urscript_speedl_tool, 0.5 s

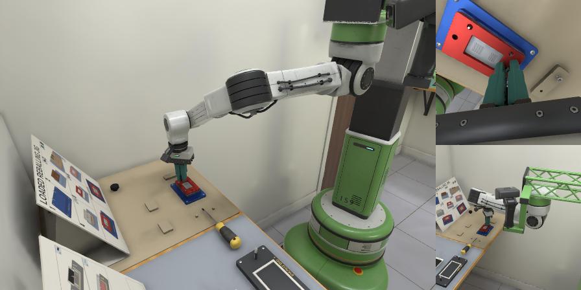R -153 586 850, 0 100 0, -98 0 20, 8. Base. Camera 630, -1 47 88, 100 3 0

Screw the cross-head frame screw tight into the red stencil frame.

speedl(in_tool([0.000, -0.001, 0.001, 0.00, 0.00, 1.93]), a=5)
rq_move(255)
set_base([0.000, 0.000, 0.000])
